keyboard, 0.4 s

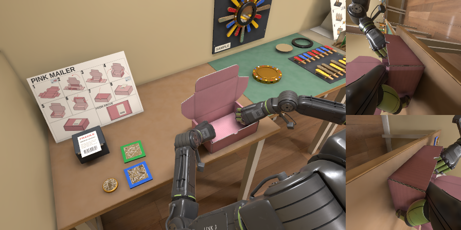R 256 764 749, -24 63 73, -86 22 -47, 5, tips 16 36 125, 21 57 126, 4 54 125, -12 51 122, -27 51 109. L 62 763 643, -20 76 62, -93 6 -37, 6, tips 14 -34 123, 21 -55 124, 4 -55 123, -12 -55 122, -28 -55 109. Base. Camera 786, -5 70 71, 100 8 0

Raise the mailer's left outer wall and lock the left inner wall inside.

R> x5 L> d1 f9 s1 i5 j2 x6 thumb 1 -2 -1 middle 0 -3 3 little 0 1 0
